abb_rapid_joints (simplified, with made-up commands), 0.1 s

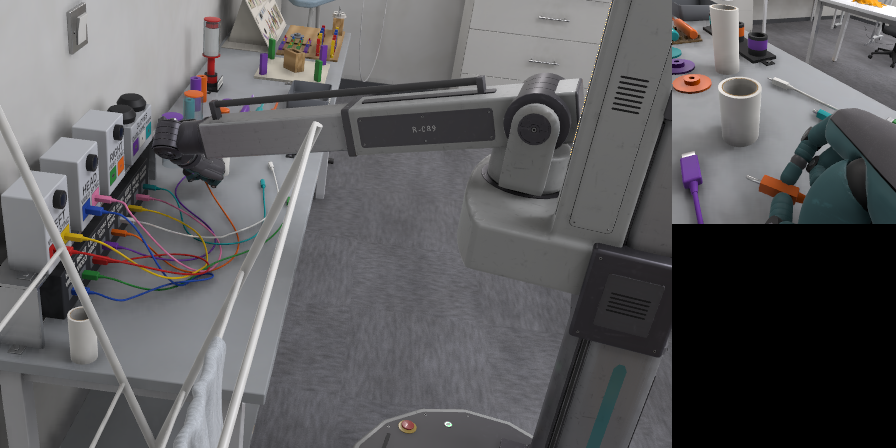R joints 3 73 305 -46 -85 152, 798 -195 25, 34 -36 -87, -72 -70 1, 0, tips 17 36 104, 20 58 103, 7 32 70, -8 29 64, -17 31 56. Torso joints 701. Base. Camera 51 1366 874, 22 -85 -48, -95 -30 10
MoveAbsJ [2.8,72.9,305.3,-45.8,-85.1,152.5], v10, fine, tool0;
g_MoveTo 0.0;
Set_thumb [17.3,36.5,104.4];
Set_index [20.1,57.5,103.4];
Set_middle [7.0,32.5,69.8];
Set_ring [-7.8,28.9,64.2];
Set_little [-17.1,31.3,56.3];
Set_torso [701.5];
Set_base [0.0,0.0,0.0];

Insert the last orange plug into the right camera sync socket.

MoveAbsJ [2.0,73.7,275.3,-46.4,-83.8,150.1], v1500, fine, tool0;
Set_thumb [18.1,41.6,100.3];
Set_index [20.8,50.7,99.6];
Set_middle [7.0,32.5,69.6];
Set_ring [-8.0,29.1,63.2];
Set_little [-16.6,31.3,56.9];
